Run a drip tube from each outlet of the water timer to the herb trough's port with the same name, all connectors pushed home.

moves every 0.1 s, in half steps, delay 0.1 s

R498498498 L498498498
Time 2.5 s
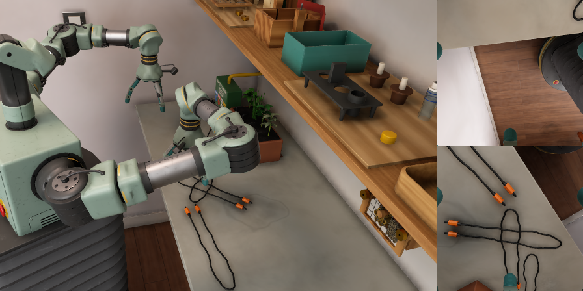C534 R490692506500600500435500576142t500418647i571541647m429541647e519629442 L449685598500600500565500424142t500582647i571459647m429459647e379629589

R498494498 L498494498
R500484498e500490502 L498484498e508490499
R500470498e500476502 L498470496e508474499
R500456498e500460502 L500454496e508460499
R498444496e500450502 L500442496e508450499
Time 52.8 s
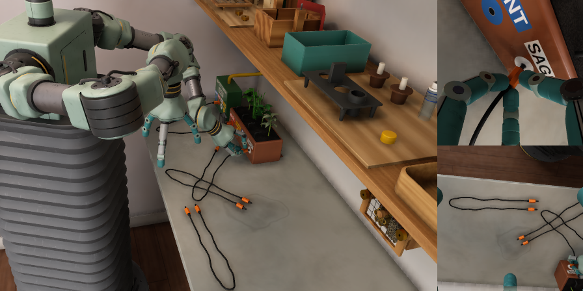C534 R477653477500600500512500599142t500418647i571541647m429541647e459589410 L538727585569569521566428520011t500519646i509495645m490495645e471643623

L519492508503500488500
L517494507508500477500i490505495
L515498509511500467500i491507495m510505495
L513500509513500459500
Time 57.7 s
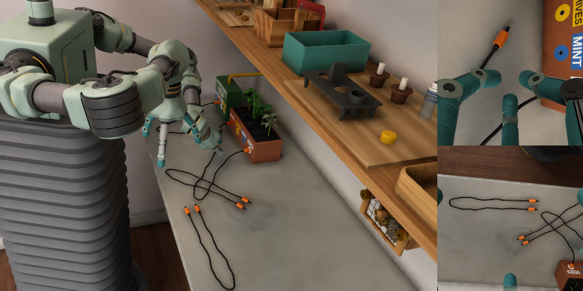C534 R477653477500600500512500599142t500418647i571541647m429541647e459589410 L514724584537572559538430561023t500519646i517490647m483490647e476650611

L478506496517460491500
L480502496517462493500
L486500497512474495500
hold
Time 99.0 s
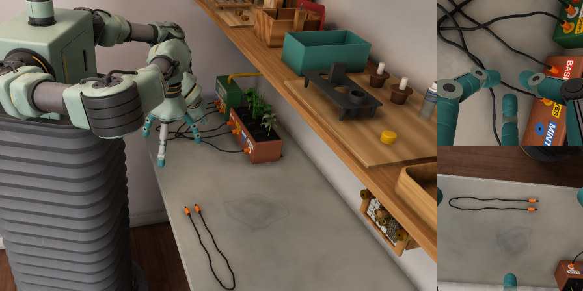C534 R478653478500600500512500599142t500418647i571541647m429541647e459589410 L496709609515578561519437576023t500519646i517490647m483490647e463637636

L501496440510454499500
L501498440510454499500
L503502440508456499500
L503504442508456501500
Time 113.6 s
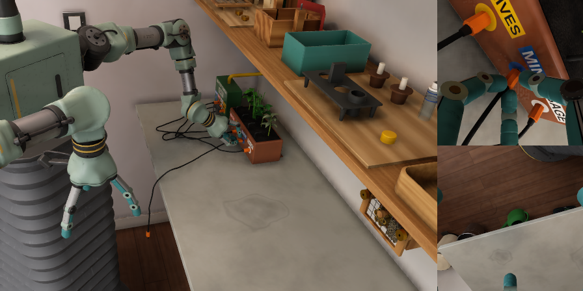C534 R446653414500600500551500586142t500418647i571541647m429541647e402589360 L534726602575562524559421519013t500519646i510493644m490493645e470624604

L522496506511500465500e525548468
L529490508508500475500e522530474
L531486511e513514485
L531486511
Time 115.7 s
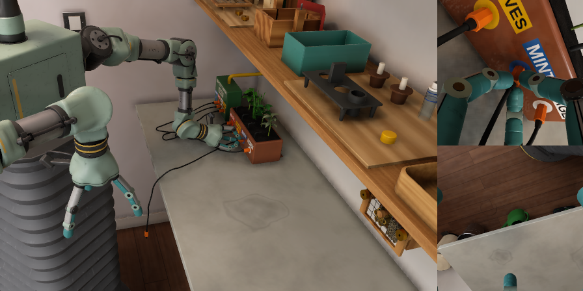C534 R447653414499600500551500586142t500418647i571541647m429541647e402589360 L534729602587541528539409512010t500519646i511501643m491501643e475636597

hold
Li508491504m490490504
Li510490504m488489504
Li510488504m488487504
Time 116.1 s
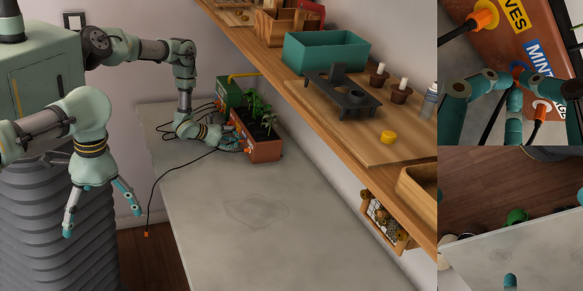C534 R447653414500600500551500586142t500418647i571541647m429541647e402589359 L533729602587541528539409512011t500519646i511499644m490499643e475636597

L494496500i503495501m493492502
L490480497i499499500
L481462492m499498501
L471438484498500504500m501499500
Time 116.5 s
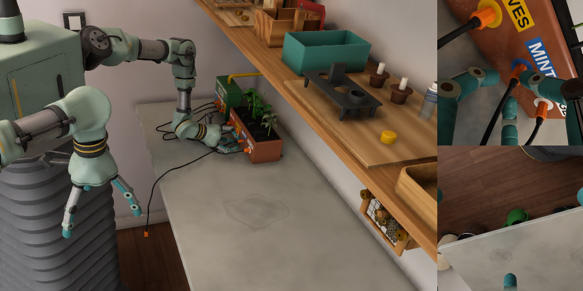C534 R447653414500600500551500586142t500418647i571541647m429541647e402589359 L532728602587541528540409512027t500520646i518490647m479487647e474634598

L466422477497500510500m503502500
L466420469492498521500i499500500m504504499
L471428459489494531500
L474440448487488535500
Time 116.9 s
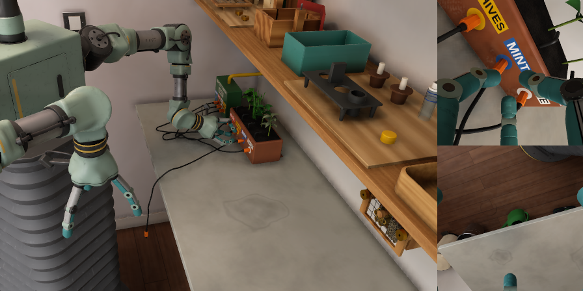C534 R447653414500600500551500586142t500418647i571541647m429541647e402589359 L526716598582550528547413515024t500519646i517490647m482489647e467620607

L477450436485482535500
L478462428486474529500
L480472426488466523500
L478478424493462515500
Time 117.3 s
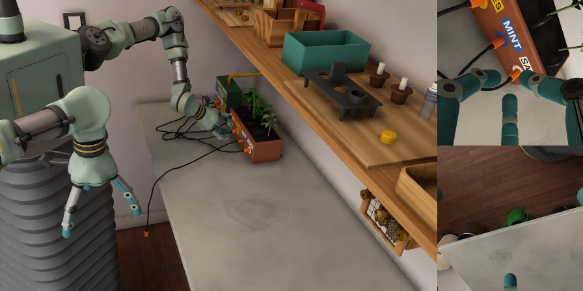C534 R447653414500600500551500586142t500418647i571541647m429541647e402589360 L523709588569566531560425527023t500519646i517490647m483490647e463615609

L478482422495458510500
L478484422498456504500
L480484422502454500500
L478484424504454496500e583546415
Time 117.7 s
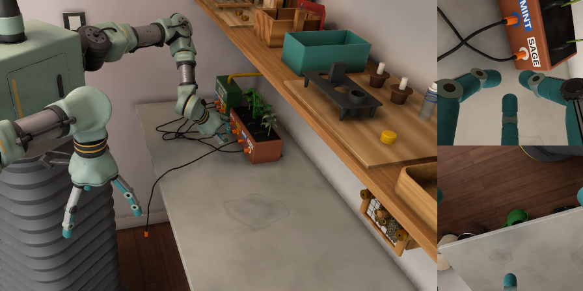C534 R447653414500600500551500586142t500418647i571541647m429541647e402589360 L519706575555572543556430545023t500519646i517490647m483490647e472620603

L478484422508456495500
L478484424511456493500
L478486424513456493500
L478486428513460493500
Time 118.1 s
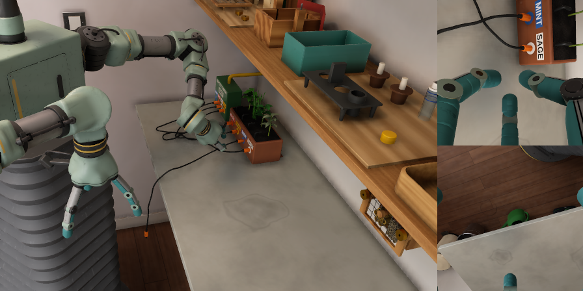C534 R447653414500600500551500586142t500418647i571541647m429541647e402589360 L516704562542569559540427556023t500519646i517490647m483490647e486628588

L481486434513464493500
L485488459508476495500e545488417
L492492481
hold
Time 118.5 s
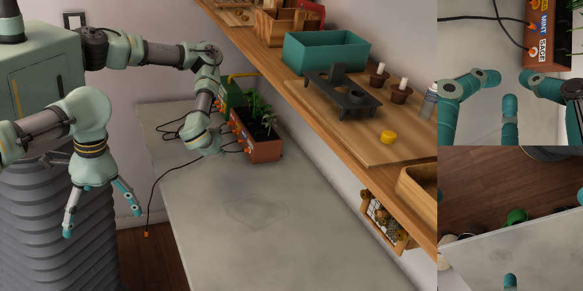C534 R447653414500600500551500586142t500418647i571541647m429541647e402589360 L513702550531563572525422558023t500519646i517490647m483490647e498629569

hold
hold
hold
hold
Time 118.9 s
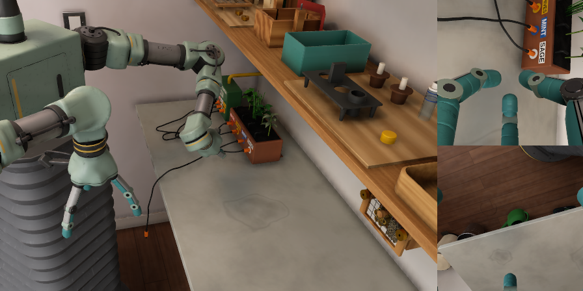C534 R447653414500600500551500586142t500418647i571541647m429541647e402589360 L512702550530562572524422558023t500519646i517490647m483490647e499628567

B497501500
B488505500
B475511500
B463517499
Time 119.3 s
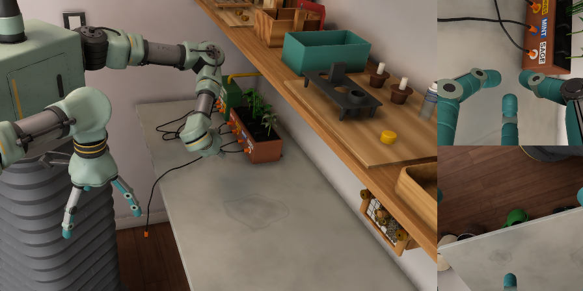C534 R446653415499600501551500586142t500418647i571541647m429541647e399589364 L511702551530562573524422557023t500519646i517490647m483490647e495628572

B453521499
B446524500
B443526500
B444525500
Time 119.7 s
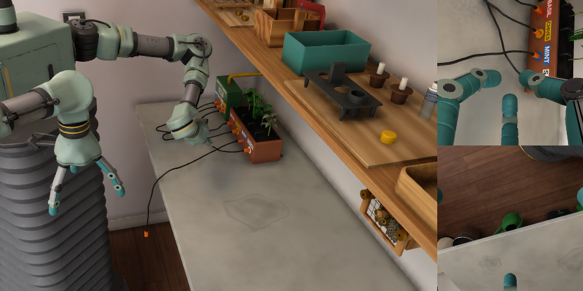C534 R433652432500600500551500586142t500418647i571541647m429541647e389589378 L499702568530562572524422558023t500519646i517490647m483490647e486628586

B449523499
B457520500
B467515500
B479509500
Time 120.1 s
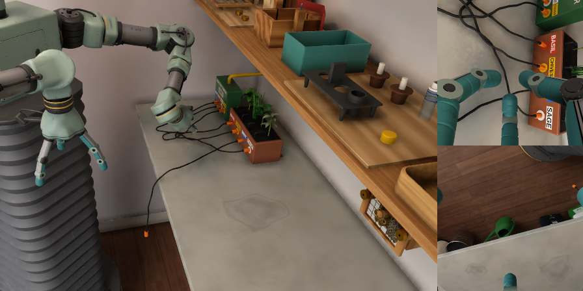C534 R420652453500600500552500586142t500418647i571541647m429541647e376589398 L486702588530563572524422558023t500519646i517490647m483490647e473629605

hold
hold
hold
hold
